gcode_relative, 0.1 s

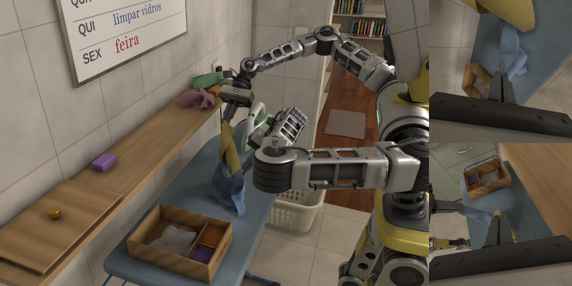R 561 -72 1123, 18 72 -67, 97 -24 0, 2. L 452 60 1049, 60 9 -80, -79 -11 -60, 2. Base. Camera 236 941 1653, 30 -81 -50, -94 -33 -2

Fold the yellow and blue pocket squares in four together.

T1 G91 G1 X-1.4 Y-1.3 Z-5.0 A-0.4 B-0.8 C0.7 S0.3
T2 G91 G1 X-5.1 Y-4.0 Z-10.7 A-0.1 B-1.0 C0.0 S3.6
